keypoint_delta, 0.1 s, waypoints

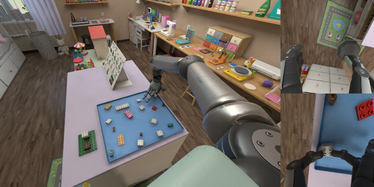R 119 649 665, 0 100 0, -78 0 -63, 17, tips 0 -18 130, 23 103 129, 0 17 131, -23 98 133. L -666 343 -61, 0 100 0, 85 0 52, 126, tips 0 76 145, 23 -74 147, 0 -74 147, -23 -74 147. Base. Head -32 43. Camera 674, 0 69 72, 100 0 0

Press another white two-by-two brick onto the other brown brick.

R500501500489500490512500509t500501498i500499500m500495498r500504497 L500500500501499500501499500 B500500499 E503500
